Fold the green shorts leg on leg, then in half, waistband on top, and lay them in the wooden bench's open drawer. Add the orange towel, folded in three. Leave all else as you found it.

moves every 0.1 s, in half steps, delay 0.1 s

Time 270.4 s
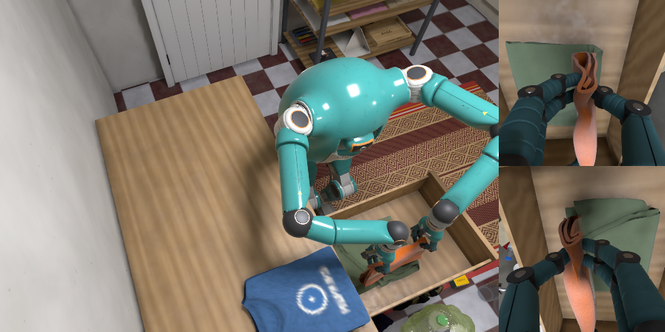C559 R601825342497599489463509592008t500481645i512506647m488505648e530754352 L646825360503600492537491408004t500512643i512492645m488491645e686729413

hold
hold
hold
hold
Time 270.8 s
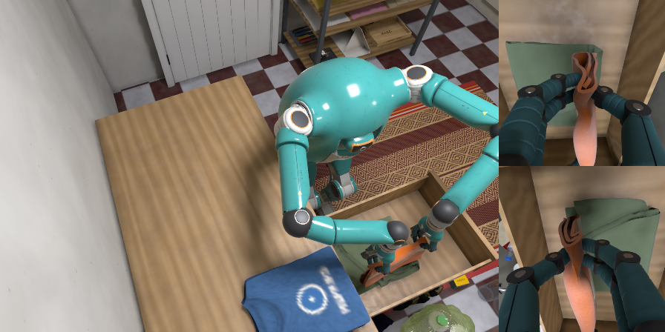C559 R602825342497599489463509592008t500481645i512506647m488505648e530754352 L646825360503600492537491408004t500512643i512492645m488491645e686729413

hold
hold
hold
R499506502502500501500 L499506502
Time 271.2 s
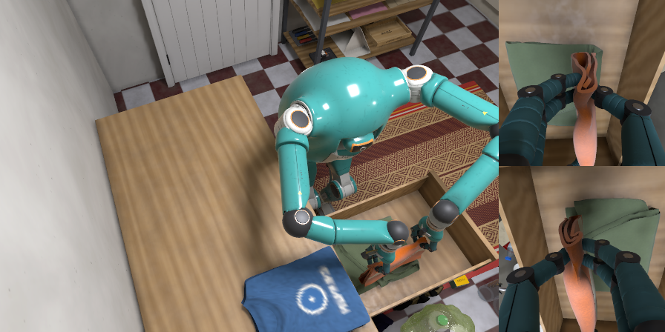C559 R601825342497599489463509592008t500481645i512506647m488505648e530754352 L646825360503600492537491408004t500512643i512492645m488491645e686729413

R498514504 L498514504
R497522507 L497522507502500501500
R495526511502500501500 L498526510
R493526515 L496526514502500501500
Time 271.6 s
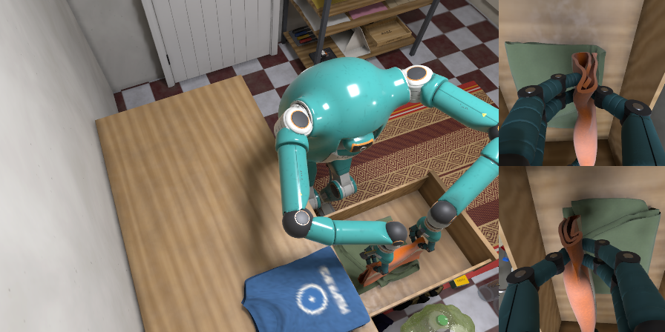C559 R601829343497599490463508592008t500481645i512506647m488505648e530756352 L646828361503600493538492408004t500512643i512492645m488491645e686730413

R493526515502500501500 L492524516502500501500
R492524518502500501500 L492522518502500501500
R491522520504500502500 L491520520504500502500
R490518522504500502500 L492518523e495504496
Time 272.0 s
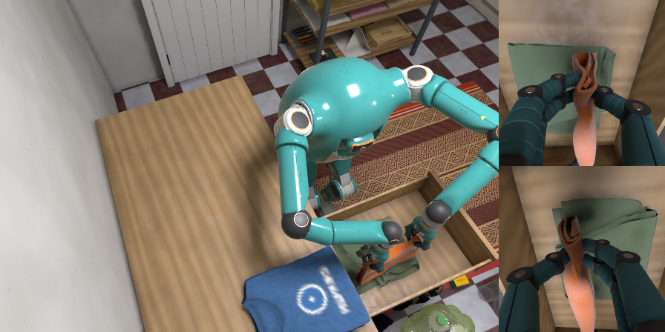C559 R599834347496600491462506592008t500481644i512506647m488505648e529759352 L644834364502600494538494408004t500512643i512492645m488491645e686733412

R491516524504500502500 L491516524504500502500
R489516524 L489516524
R490516522504500502500 L491516524504500502500
R492518523 L491518524
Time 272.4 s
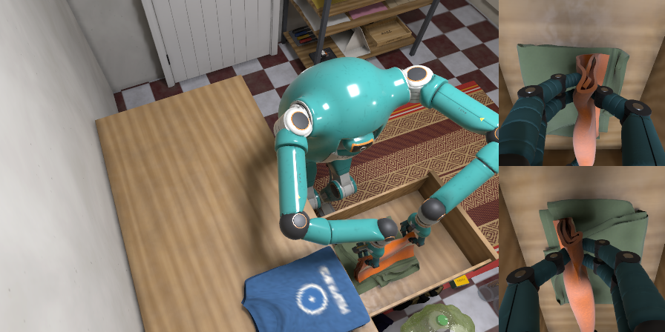C559 R597838352495600493462504593008t500481644i512506647m488505648e528761353 L642838370501600496538496407004t500512643i512492645m488491645e686734412

R492518523504500502500 L492518523502500501500
R490520522 L490520522504500502500
R490520522504500502500 L491520520
R491520520 L493520521502500501500
